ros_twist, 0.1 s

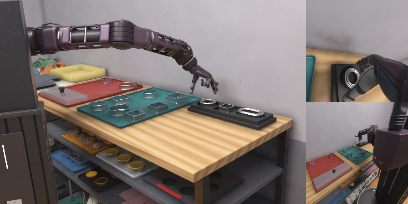R -22 -754 80, -1 0 -100, -30 -95 0, 81, tips 13 -8 104, 20 87 105, 5 86 105, -9 34 51, -18 34 45. Base. Camera -1202 -266 428, 93 -22 -29, -24 -97 -5

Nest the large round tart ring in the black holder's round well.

twist: {linear: {x: 0.197, y: 0.116, z: 0.011}, angular: {x: -0.02, y: -0.09, z: 0.09}}
gripper: {position: 0.081}
thumb: {thumb_x: 0.000, thumb_y: 0.000, thumb_z: 0.000}
index: {index_x: 0.000, index_y: -0.013, index_z: -0.002}
middle: {middle_x: 0.000, middle_y: 0.000, middle_z: 0.000}
ring: {ring_x: 0.001, ring_y: -0.015, ring_z: 0.024}
little: {little_x: 0.000, little_y: 0.000, little_z: 0.000}
cmd_vel: {linear: {x: 0.000, y: 0.000}, angular: {z: 0.00}}
